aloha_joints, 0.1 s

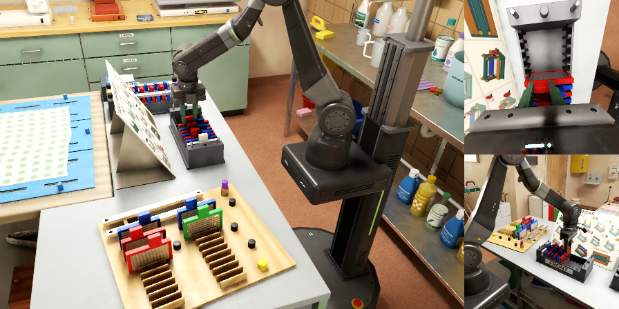R joints 24 37 88 0 55 65, 480 -258 949, 1 0 -100, -100 -1 -1, 29. Torso joints 467. Base. Camera 730 931 1630, -27 -78 -57, -95 31 3
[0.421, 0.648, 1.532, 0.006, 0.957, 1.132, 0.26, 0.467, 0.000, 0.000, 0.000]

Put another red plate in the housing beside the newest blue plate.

[0.420, 0.657, 1.536, 0.007, 0.943, 1.132, 0.00, 0.467, 0.000, 0.000, 0.000]
